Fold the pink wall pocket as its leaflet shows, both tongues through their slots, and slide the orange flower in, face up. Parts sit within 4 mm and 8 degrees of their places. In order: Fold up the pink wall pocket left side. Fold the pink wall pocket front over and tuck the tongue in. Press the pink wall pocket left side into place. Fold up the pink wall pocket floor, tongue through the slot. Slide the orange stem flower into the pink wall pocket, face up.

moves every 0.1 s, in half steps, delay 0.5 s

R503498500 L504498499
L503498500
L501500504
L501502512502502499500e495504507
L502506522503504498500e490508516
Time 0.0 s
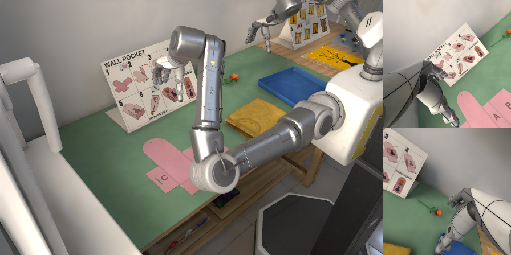C539 R576643569500600500445500584104t509490633i525612635m507613635r489613631e663601594 L488635466500600500555500416104t509510633i525388635m506387635r489387631e519647386

L502508532505504496500e486508521
Re498502501 L501512540505504496500e485508522
L503516549506506495500e482510529
L504516560506508495500e479510534
L508518568506510495500e475512543
L511518575507510492500e473510549
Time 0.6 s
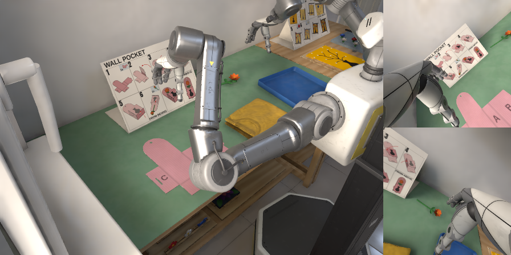C539 R576643569500600500445500584104t509490633i525612635m507613635r489613631e663601594 L488636468501600501554500416104t509510633i525388635m506387635r489387631e518648388

L516516584507512492500e470510556
L520514594508512494500e470506562
L525514597506514495500e471504561
L531510601508514497500e472496568
L536508604506514498500e474494567
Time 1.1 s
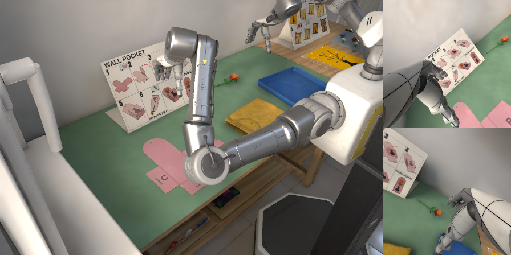C539 R576643569500600500445500584104t509490633i525612635m507613635r489613631e663601594 L488640482506600504549501413104t509510633i525388635m506387635r489387631e513650395

L542506605506516498500e474488577
L546502601503516498500e477480571
L548500597503514500500e479474570
R503498498e498502501 L550496593502512503500e485466568
Re497506500 L552498586501512504500e488464565
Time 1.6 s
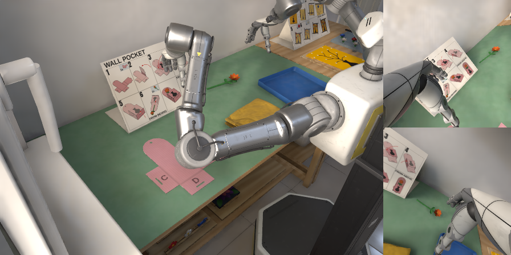C539 R576643569500600500445500584104t509490633i525612635m507613635r489613631e663601594 L493645506512599507539501408104t509510633i525388635m506387635r489387631e506649410

L552496579501512504500e493454562
L548496571501510504500e496454557
L545494564501508507500e500450551
L540494555501508507500e502452544
L537494547499506508500e504452538
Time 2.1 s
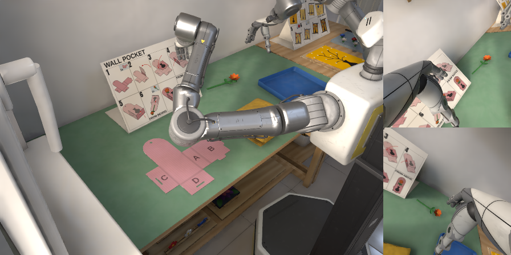C539 R576643569500600500445500584104t509490633i525612635m507613635r489613631e663601594 L504646531514599505527502404104t509510633i525388635m506387635r489387631e501642429

L531494539499504508500e506454533
L526492533499504508500e507458528
L521494527501504507500e507462522
L516494520499502506500e508466519
L514494514499500506500e507474515
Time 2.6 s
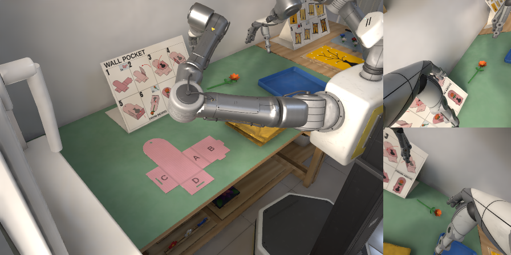C539 R576643569500600500445500584104t509490633i525612635m507613635r489613631e663601594 L515645549509600502518501402104t509510633i525388635m506387635r489387631e500630442

L511494511e506480513
L509496508500500503500e503486510
hold
hold
hold
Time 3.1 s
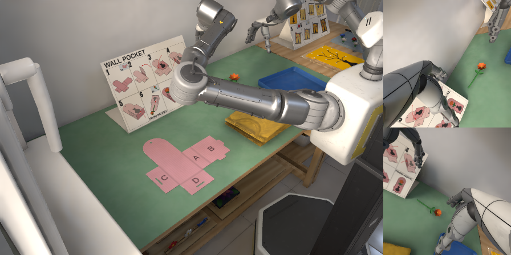C539 R576643569500600500445500584104t509490633i525612635m507613635r489613631e663600594 L520645557503600500515500401104t509510633i525388635m506387635r489387631e502619449

hold
hold
hold
L504496499
L506496498
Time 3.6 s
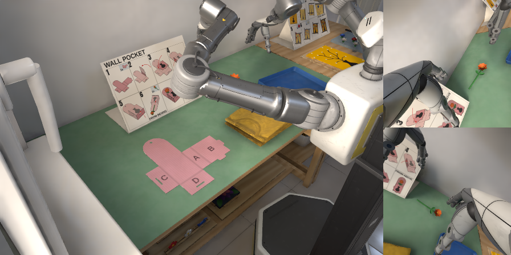C539 R576643569500600500445500584104t509490633i525612635m507613635r489613631e663600594 L521644559501600500515500401104t509510633i525388635m506387635r489387631e503615450

hold
L504496499
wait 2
R504492499 L503492500
R504480499e500484500 L503480500e501484504
R503462500e500468500 L504462499e500466503
R503448500e498456501 L503446498501500502500e501454504
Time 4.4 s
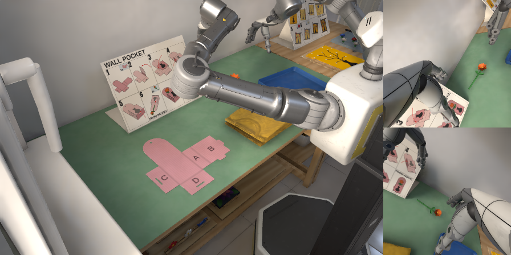C539 R576643569500600500445500584104t509490633i525612635m507613635r489613631e663600594 L522644559501600500515500401104t509510633i525388635m506387635r489387631e503615450

R503444498e498454501 L503444498e499454506
R503446498e498454501 L503446500e499454506
R502450499e498456501 L503450500e499454506
R503460500e500460503 L503458500e498458504
R504476499e498474504 L504474499e500470503
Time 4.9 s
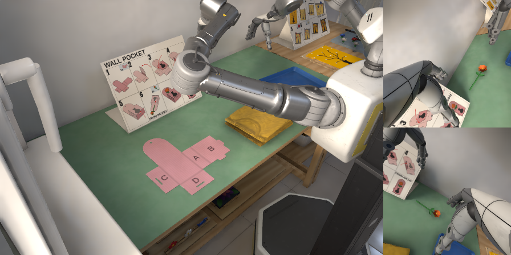C539 R576638569500600500445500584104t509490633i525612635m507613635r489613631e663597594 L522639559501600500515500401104t509510633i525388635m506387635r489387631e503611450

R504492499
hold
hold
hold
hold
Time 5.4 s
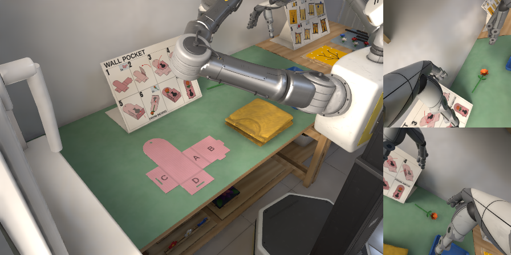C539 R576626569500600500445500584104t509490633i525612635m507613635r489613631e663584594 L522626559500600500515500401104t509510633i525388635m506387635r489387631e503599451

B499503503
L502498499 B495510511
B489519522
B482529533
B477538542
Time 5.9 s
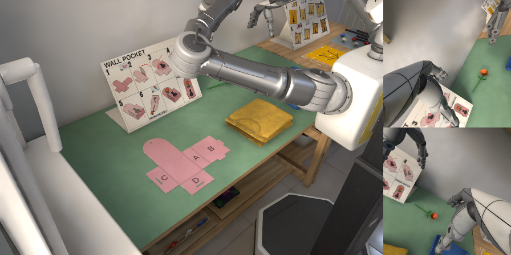C539 R576626569500600500445500584104t509490633i525612635m507613635r489613631e663583594 L522626559500600500515500401104t509510633i525388635m506387635r489387631e503597450

B472546551
B468551559
B465556565
B463559568
B462561570
